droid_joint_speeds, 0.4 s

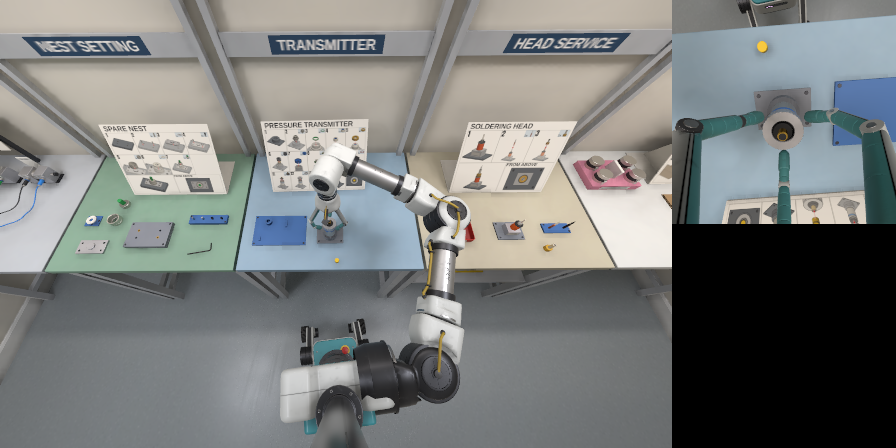R joints 99 28 -80 90 -88 102 -167, 538 -32 964, 0 0 -100, 65 76 0, 60, tips 0 -36 199, 31 18 199, -31 18 199. Torso joints 275. Base. Camera 129 -13 1779, 44 -5 -90, -11 -99 0

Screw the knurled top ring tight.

[0.00, 0.00, 0.00, 0.00, 0.00, -0.01, 0.02, 0.69, 0.000, 0.010, 0.000, -0.011, -0.005, 0.000, 0.009, -0.008, 0.000, 0.000, 0.000, 0.000, 0.000]
